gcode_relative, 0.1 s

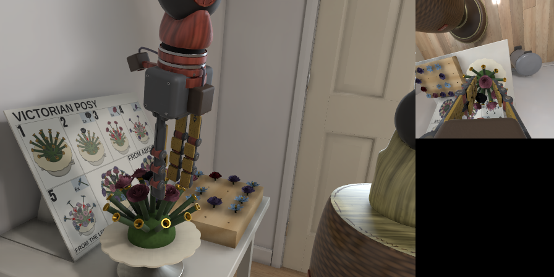R 478 164 196, 10 -21 -97, 42 90 -15, 41. Base. Camera 368 641 390, 11 -96 -25, -99 -14 7

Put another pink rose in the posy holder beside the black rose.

G91 G1 X0.1 Y-11.3 Z15.0 A0.8 B0.2 C-2.0 S40.8
